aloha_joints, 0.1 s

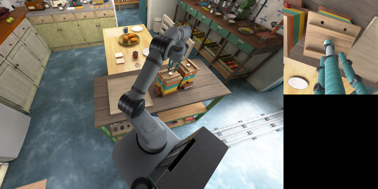R joints 3 75 44 62 -20 78 38, 333 -493 282, 7 -13 -99, -66 74 -14, 40. Torso joints 862. Base. Head -41 55. Camera -6 122 866, 43 -38 -82, -65 -76 0
[0.053, 1.305, 0.762, 1.085, -0.344, 1.366, 0.658, 0.31, 0.862, 0.000, 0.000, 0.000, -0.714, 0.959]

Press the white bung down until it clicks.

[-0.113, 1.508, 0.676, 1.205, -0.248, 1.202, 0.657, 0.35, 0.862, 0.000, 0.000, 0.000, -0.714, 0.959]
